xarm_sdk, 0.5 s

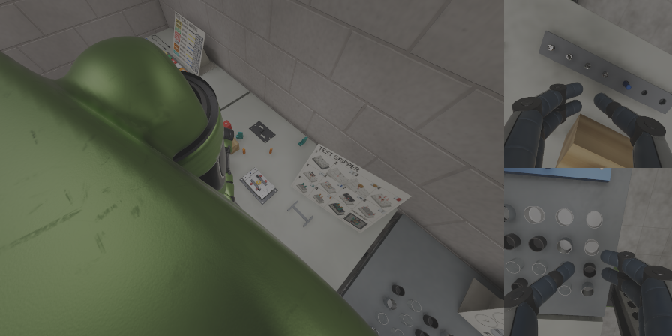R 250 -690 184, 0 0 -100, -99 -17 0, 30, tips 0 -24 146, 12 23 146, -12 23 146. L 257 529 75, -1 -8 -100, -35 94 -7, 13, tips 0 15 146, 12 -15 147, -12 -14 147. Base. Camera 73 45 930, 29 33 -90, 75 -66 0
right.set_servo_cartesian([250.2, -689.7, 183.5, 179.8, 0.2, -80.3])
right.set_gripper_position(200)
right.move_thumb(0.0, -24.1, 145.7)
right.move_index(11.5, 22.8, 146.4)
right.move_middle(-11.5, 22.8, 146.4)
left.set_servo_cartesian([257.1, 528.5, 75.3, -175.9, -2.4, -159.8])
left.set_gripper_position(86)
left.move_thumb(0.0, 15.4, 145.7)
left.move_index(11.5, -14.6, 146.9)
left.move_middle(-11.5, -14.1, 146.6)
base.move(0.0, 0.0, 0.0)

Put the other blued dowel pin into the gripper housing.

right.set_servo_cartesian([250.2, -689.2, 183.9, 179.8, 0.1, -80.3])
right.set_gripper_position(205)
right.move_thumb(0.0, -24.3, 145.8)
right.move_index(11.5, 23.4, 146.9)
right.move_middle(-11.5, 23.4, 146.9)
left.set_servo_cartesian([236.7, 581.2, 49.8, -176.6, -2.3, -160.3])
left.set_gripper_position(84)
left.move_thumb(0.0, 15.5, 145.9)
left.move_index(11.5, -14.8, 146.9)
left.move_middle(-11.5, -14.2, 146.5)
base.move(-0.1, 0.0, 0.0)
